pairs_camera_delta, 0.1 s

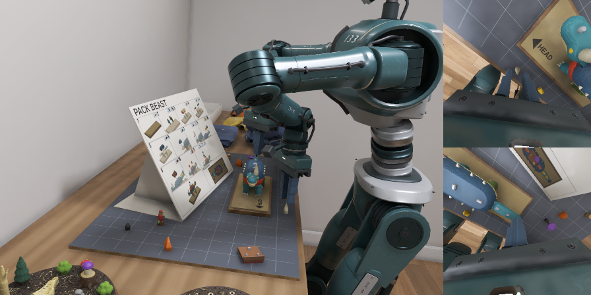R 113 9 1269, -7 96 28, -63 -26 74, 0. L 172 128 1063, -7 96 27, -37 -28 89, 22. Base. Camera 461, 7 -96 -28

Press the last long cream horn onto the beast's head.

R: position x=+0 y=+0 z=+0 | L: position x=-1 y=+16 z=+6 rotation rx=+0.0 ry=-0.2 rz=-0.1 | base forward=+0 left=+0 turn_left=+0.0
